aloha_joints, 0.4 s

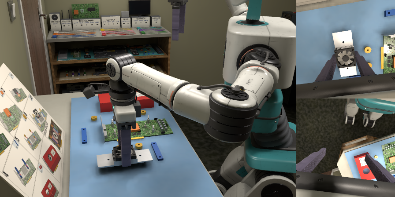R joints 145 38 -106 106 -44 98 -115, 339 -155 1126, 0 0 -100, 0 100 0, 128. L joints 102 80 -96 113 -86 94 60, 384 399 899, 1 0 -100, 46 -89 0, 55. Torso joints 298. Base. Camera 137 1061 1393, 24 -88 -41, -97 -26 0
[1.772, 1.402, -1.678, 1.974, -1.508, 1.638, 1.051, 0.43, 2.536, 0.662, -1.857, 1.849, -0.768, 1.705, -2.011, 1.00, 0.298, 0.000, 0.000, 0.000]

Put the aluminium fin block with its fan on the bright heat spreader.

[1.908, 1.345, -1.717, 1.967, -1.434, 1.708, 1.105, 0.34, 2.537, 0.662, -1.856, 1.847, -0.767, 1.707, -2.012, 1.00, 0.297, 0.000, 0.000, 0.000]
